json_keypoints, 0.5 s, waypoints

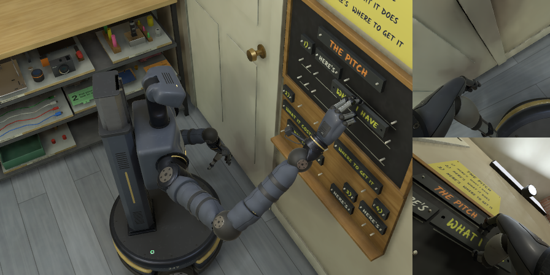R 625 -387 1168, 96 29 1, -1 -1 100, 38, tips 15 19 124, 24 72 125, 6 72 125, -10 43 55, -22 42 51. L 293 169 332, -32 -13 -94, -86 -36 35, 96, tips 15 12 123, 21 -106 124, 4 -106 125, -13 -107 122, -28 -104 102. Base. Camera 72 -1356 2207, 7 67 -73, 98 -17 -6
{"right": {"points": [509.9, -421.8, 1165.9, 625.0, -386.6, 1138.5, 624.3, -387.2, 1196.5], "thumb": [14.6, 19.2, 124.2], "index": [24.1, 72.0, 125.2], "middle": [5.9, 72.3, 125.4], "ring": [-9.7, 43.3, 55.4], "little": [-22.0, 42.0, 50.7]}, "left": {"points": [331.3, 184.5, 444.9, 242.8, 147.7, 352.4, 343.1, 190.0, 312.3], "thumb": [15.0, 12.0, 123.1], "index": [21.1, -105.7, 124.2], "middle": [4.0, -106.2, 125.3], "ring": [-12.6, -106.9, 121.5], "little": [-28.2, -104.4, 102.2]}, "base": [0.0, 0.0, 0.000]}

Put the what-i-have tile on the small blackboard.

{"right": {"points": [520.5, -420.5, 1179.1, 635.6, -385.9, 1158.7, 635.1, -385.9, 1202.0], "thumb": [17.5, 50.1, 115.2], "index": [22.1, 57.0, 121.4], "middle": [5.7, 57.2, 120.4], "ring": [-9.8, 43.6, 55.3], "little": [-21.6, 42.0, 50.6]}, "left": {"points": [331.3, 184.6, 445.0, 242.8, 147.8, 352.4, 343.1, 190.1, 312.3]}}
